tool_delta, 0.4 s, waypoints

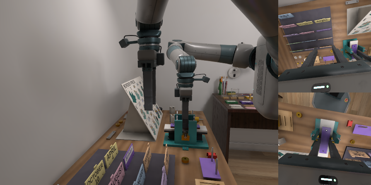R 193 278 744, 0 100 0, -21 0 -98, 35. L 32 135 555, 0 100 0, 22 0 98, 65. Camera 363, -1 17 98, 100 3 0

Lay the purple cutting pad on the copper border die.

R500500500499501500512 L500500500
